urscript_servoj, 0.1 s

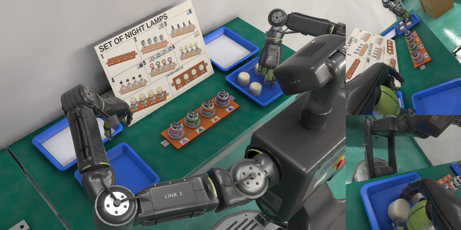R joints 77 71 -77 96 122 -98 -98, 362 -331 30, -1 0 -100, -58 81 1, 42, tips 15 17 124, 23 77 126, 6 72 126, -10 40 66, -22 39 59. L joints 112 70 -96 92 129 -83 -55, 431 312 171, -2 0 -100, -17 98 0, 40, tips 15 -9 124, 15 -84 125, 7 -43 74, -10 -40 66, -22 -39 59. Torso joints 289. Base. Camera -256 712 1106, 50 -44 -75, -66 -75 0
servoj([1.3393, 1.2313, -1.3481, 1.6713, 2.1376, -1.7020, -1.7147]) # right
rq_move(144) # right
set_thumb([0.015, 0.017, 0.124]) # right
set_index([0.023, 0.077, 0.126]) # right
set_middle([0.006, 0.072, 0.126]) # right
set_ring([-0.010, 0.040, 0.066]) # right
set_little([-0.022, 0.039, 0.059]) # right
servoj([1.9551, 1.2166, -1.6841, 1.6046, 2.2565, -1.4539, -0.9569]) # left
rq_move(150) # left
set_thumb([0.015, -0.009, 0.124]) # left
set_index([0.015, -0.084, 0.125]) # left
set_middle([0.007, -0.043, 0.074]) # left
set_ring([-0.010, -0.040, 0.066]) # left
set_little([-0.022, -0.039, 0.059]) # left
set_torso([0.289])
set_base([0.000, 0.000, 0.0000])

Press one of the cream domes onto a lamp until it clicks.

servoj([1.3411, 1.2321, -1.3468, 1.6696, 2.1385, -1.7052, -1.7154]) # right
rq_move(148) # right
set_thumb([0.015, 0.016, 0.124]) # right
set_index([0.023, 0.071, 0.126]) # right
set_ring([-0.010, 0.040, 0.065]) # right
set_little([-0.021, 0.039, 0.059]) # right
set_middle([0.007, -0.043, 0.075]) # left
set_little([-0.021, -0.039, 0.059]) # left
set_base([0.000, 0.000, -0.0001])
